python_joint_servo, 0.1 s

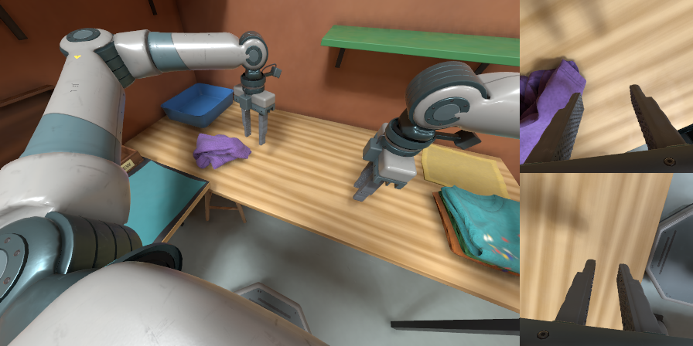R joints 103 30 -89 125 98 -90 0, 475 -86 147, 9 1 -100, -99 -9 -9, 28. L joints 107 49 -100 108 101 -89 41, 573 271 136, 0 0 -100, -29 -96 0, 60. Torso joints 596. Base. Head 26 49. Camera 126 35 519, 59 29 -75, 43 -90 0
right.servo_j([1.799, 0.529, -1.548, 2.187, 1.718, -1.568, 0.003])
right.gripper.move(0.028)
left.servo_j([1.859, 0.851, -1.738, 1.886, 1.767, -1.560, 0.719])
left.gripper.move(0.060)
torso.move(0.596)
base.move(0.000, 0.000, 0.000)
head.move(0.449, 0.850)

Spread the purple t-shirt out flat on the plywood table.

right.servo_j([1.797, 0.529, -1.549, 2.188, 1.716, -1.567, 0.003])
left.servo_j([1.858, 0.867, -1.758, 1.860, 1.755, -1.550, 0.801])
torso.move(0.597)
